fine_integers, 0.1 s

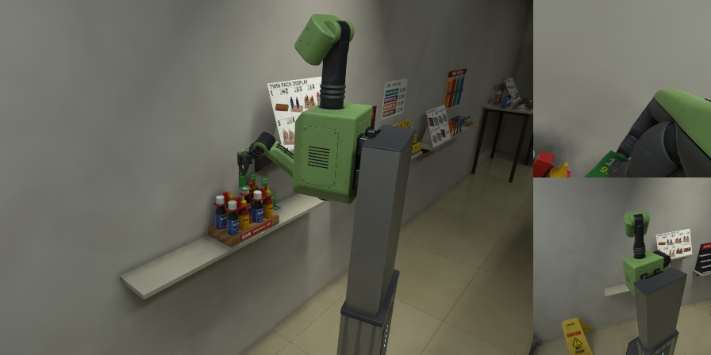R 522 -342 280, 22 -14 -97, 83 -49 26, 0, tips 15 39 124, 17 52 125, 6 45 63, -10 43 56. Base. Camera -257 984 844, 42 -84 -36, -89 -45 2
52153,-34181,28047,25256,14356,1744,0,1524,3948,12379,1663,5151,12505,617,4505,6301,-1003,4311,5551,0,0,0

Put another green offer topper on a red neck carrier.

56173,-33505,28170,23932,15303,2516,0,1707,5042,11981,1856,4150,12135,617,4509,6294,-999,4235,5619,0,0,-2
